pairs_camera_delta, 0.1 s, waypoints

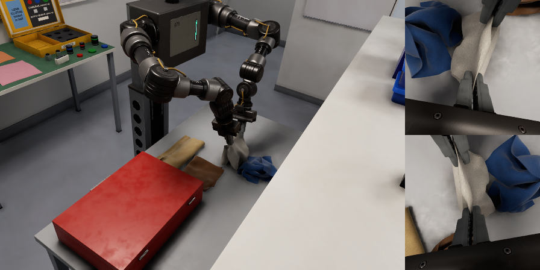R 119 28 1344, 22 69 69, 81 26 -52, 4. L 172 0 1414, -11 95 29, -84 -24 48, 4. Base. Camera 941, 7 -80 -60

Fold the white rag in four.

R: position x=-7 y=+0 z=+9 rotation rx=+0.9 ry=-0.9 rz=+1.0 grip=-2 | L: position x=-8 y=-3 z=+6 rotation rx=-0.5 ry=+0.4 rz=-0.6 grip=-2 | base forward=+0 left=+0 turn_left=+0.0
